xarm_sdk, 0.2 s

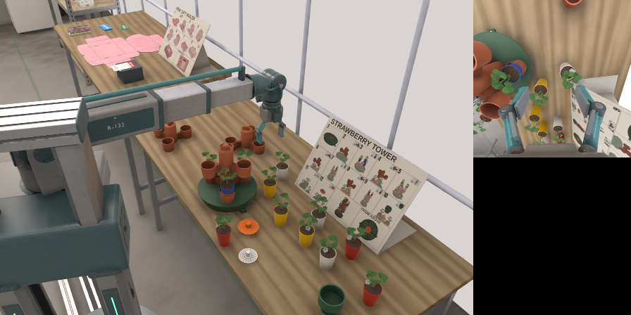R 340 -677 898, 0 1 -100, 28 -96 -1, 78. Base. Camera -874 -339 1729, 79 -14 -59, -18 -98 -2
arm.set_servo_cartesian([340.1, -676.8, 897.6, -179.7, -0.1, 16.4])
arm.set_gripper_position(692)
base.move(0.0, 0.0, 0.0)

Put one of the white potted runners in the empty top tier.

arm.set_servo_cartesian([335.6, -722.6, 859.6, -180.1, -0.2, 19.4])
base.move(-0.2, -0.1, 0.0)
